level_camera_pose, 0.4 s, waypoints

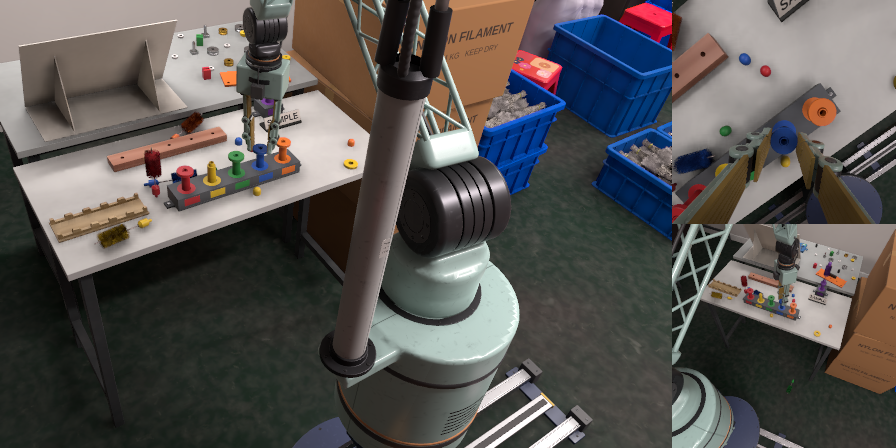R -96 980 1401, 0 100 0, 98 0 -17, 41. Base. Camera 1858, 8 67 74, 99 -11 0
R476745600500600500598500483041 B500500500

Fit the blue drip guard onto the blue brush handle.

R476746600500600500598500483055
